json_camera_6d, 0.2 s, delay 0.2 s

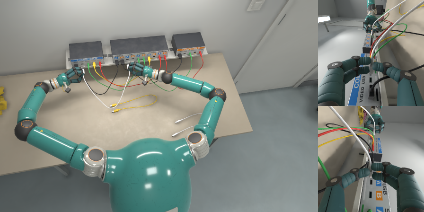R -177 -219 1388, -97 -24 6, 4 -37 -93, 2, tips 0 -11 130, 12 8 130, -12 9 131. L -418 -185 1339, 86 -40 30, -10 45 89, 2, tips 0 11 129, 12 -7 129, -12 -9 131. Base. Camera 1347, 10 -45 -89
{"right": {"position": [-0.177, -0.219, 1.388], "rotation": [-0.246, 0.896, -0.368, 0.036, -0.371, -0.928], "gripper": 0.002, "thumb": [0.000, -0.011, 0.130], "index": [0.012, 0.008, 0.130], "middle": [-0.012, 0.009, 0.131]}, "left": {"position": [-0.418, -0.185, 1.339], "rotation": [0.493, 0.797, -0.348, -0.100, 0.450, 0.888], "gripper": 0.002, "thumb": [0.000, 0.011, 0.129], "index": [0.012, -0.007, 0.129], "middle": [-0.012, -0.009, 0.131]}, "base": [0.000, 0.000, 0.000]}

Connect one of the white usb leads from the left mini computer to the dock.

{"right": {"position": [-0.177, -0.225, 1.389], "rotation": [-0.247, 0.887, -0.389, 0.068, -0.385, -0.920], "gripper": 0.000, "thumb": [0.000, 0.013, 0.109], "index": [0.012, -0.011, 0.116], "middle": [-0.012, -0.013, 0.116]}, "left": {"position": [-0.419, -0.191, 1.342], "rotation": [0.484, 0.807, -0.339, -0.119, 0.444, 0.888], "gripper": 0.000, "thumb": [0.000, -0.013, 0.109], "index": [0.012, 0.011, 0.116], "middle": [-0.012, 0.012, 0.116]}, "base": [0.000, 0.000, 0.000]}
